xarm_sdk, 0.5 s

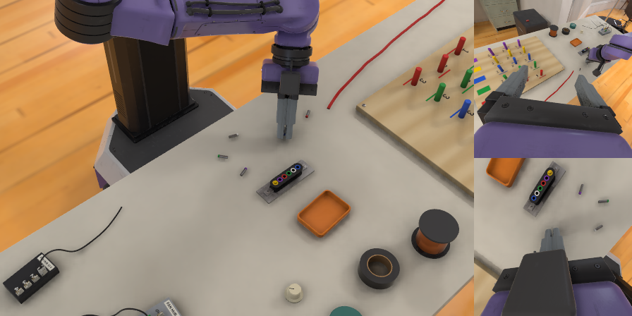R 542 -121 823, 35 -35 -87, -70 -71 0, 4. L 488 223 1026, 64 -58 -50, -67 -74 -1, 94. Camera 1008 -647 1606, -47 42 -78, 65 76 2
right.set_servo_cartesian([541.9, -121.1, 823.3, 179.8, -29.6, -44.5])
right.set_gripper_position(34)
left.set_servo_cartesian([488.0, 223.4, 1025.8, -179.0, -60.0, -43.1])
left.set_gripper_position(850)

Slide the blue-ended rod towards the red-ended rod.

right.set_servo_cartesian([538.0, -122.0, 816.2, 180.1, -30.0, -49.9])
right.set_gripper_position(197)
left.set_servo_cartesian([487.9, 223.6, 1025.8, -179.1, -60.0, -43.0])
